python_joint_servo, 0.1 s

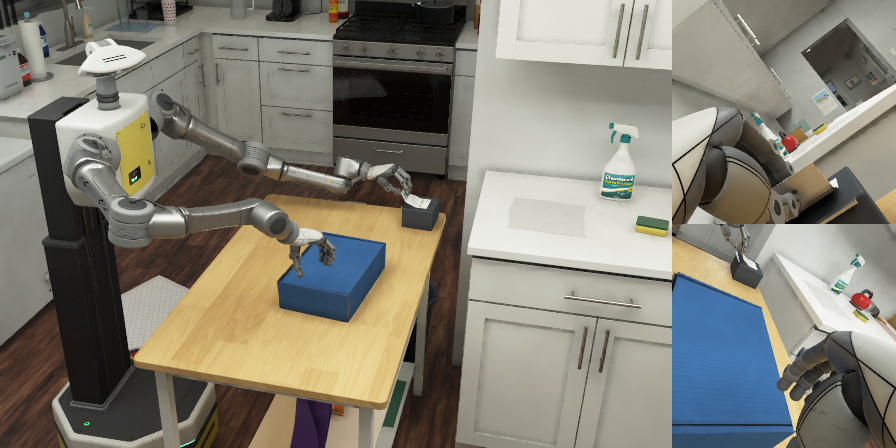R joints 67 65 -71 101 86 -35 0, 719 -217 183, 9 11 -99, 64 75 14, 66, tips 12 10 134, 25 92 135, 6 92 135, -12 92 132. L joints 42 33 -14 31 -25 20 62, 890 482 109, 73 -8 -68, -68 8 -73, 0, tips 18 -44 133, 24 -58 134, 7 -60 134, -12 -56 131. Torso joints 744. Base. Camera 1169 -2017 1245, -18 87 -45, 98 21 0
right.servo_j([1.167, 1.132, -1.241, 1.757, 1.503, -0.619, -0.002])
right.gripper.move(0.066)
right.move_thumb(0.012, 0.010, 0.134)
right.move_index(0.025, 0.092, 0.135)
right.move_middle(0.006, 0.092, 0.135)
right.move_ring(-0.012, 0.092, 0.132)
left.servo_j([0.729, 0.582, -0.244, 0.547, -0.442, 0.355, 1.078])
left.gripper.move(0.000)
left.move_thumb(0.018, -0.044, 0.133)
left.move_index(0.024, -0.058, 0.134)
left.move_middle(0.007, -0.060, 0.134)
left.move_ring(-0.012, -0.056, 0.131)
torso.move(0.744)
base.move(0.000, 0.000, 0.000)

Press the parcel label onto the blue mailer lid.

right.gripper.move(0.065)
right.move_middle(0.006, 0.091, 0.135)
right.move_ring(-0.012, 0.091, 0.132)
left.servo_j([0.728, 0.582, -0.243, 0.548, -0.443, 0.354, 1.078])
left.move_thumb(0.017, -0.047, 0.131)
left.move_index(0.024, -0.057, 0.134)
